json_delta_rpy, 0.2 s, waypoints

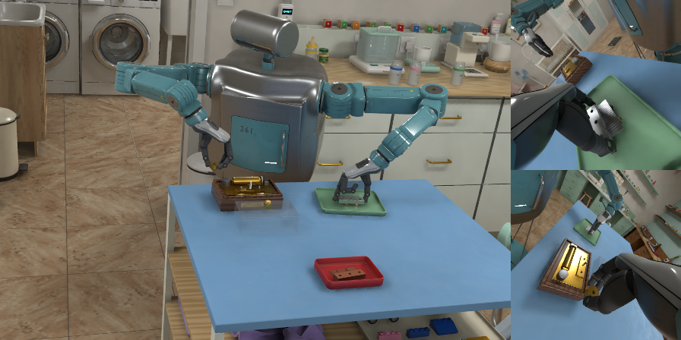R 525 -48 939, 0 0 -100, -16 99 0, 19, tips 15 28 125, 24 61 125, 6 63 125. L 336 342 826, -1 -1 -100, -32 95 0, 53, tips 15 -3 125, 15 -98 126, 6 -44 74. Base. Camera 2238 413 1680, -90 -18 -39, -23 97 9

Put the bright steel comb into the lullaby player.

{"right": {"grip": 0.04, "thumb": {"thumb_x": -0.3, "thumb_y": 11.2, "thumb_z": -2.6}, "index": {"index_x": -1.5, "index_y": -4.3, "index_z": -0.6}, "middle": {"middle_x": 0.7, "middle_y": -6.0, "middle_z": -2.0}}, "left": {"position": {"x": 0.0, "y": 0.0, "z": 0.5}, "rotation": {"roll": -0.1, "pitch": -0.5, "yaw": 0.5}, "grip": 0.37, "thumb": {"thumb_x": 1.0, "thumb_y": -24.7, "thumb_z": -1.0}, "index": {"index_x": 1.0, "index_y": 23.3, "index_z": 2.6}, "middle": {"middle_x": 0.0, "middle_y": 0.0, "middle_z": -2.4}}, "base": {"forward": -0.1, "left": -0.1, "turn_left": 0.0}}
